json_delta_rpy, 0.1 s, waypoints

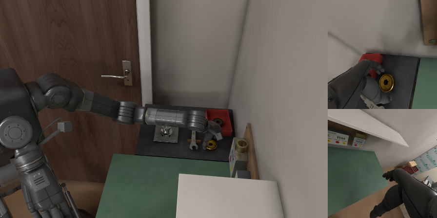R 429 82 377, 0 0 -100, 100 0 0, 96, tips 15 -12 123, 21 106 124, 4 106 125, -13 107 122, -28 104 102. L 269 763 32, 0 0 -100, 16 -99 0, 67, tips 15 -6 125, 23 -87 126, 7 -88 126, -10 -41 66, -21 -39 60. Base. Camera 884 71 1059, -60 42 -68, 57 82 0

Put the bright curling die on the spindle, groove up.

{"right": {"position": {"x": 0.5, "y": 0.1, "z": -0.2}, "rotation": {"roll": 0.1, "pitch": -0.1, "yaw": 0.0}}, "left": {"position": {"x": -0.1, "y": 0.3, "z": -18.0}, "rotation": {"roll": 0.0, "pitch": -0.3, "yaw": 0.3}, "grip": 0.70, "thumb": {"thumb_x": 0.0, "thumb_y": 0.3, "thumb_z": 0.0}, "index": {"index_x": 0.9, "index_y": 0.6, "index_z": 0.0}, "middle": {"middle_x": 0.0, "middle_y": 0.8, "middle_z": 0.0}, "ring": {"ring_x": -0.1, "ring_y": -0.3, "ring_z": -0.9}, "little": {"little_x": -0.5, "little_y": -0.5, "little_z": -0.6}}, "base": {"forward": 0.1, "left": 0.1, "turn_left": 0.0}}
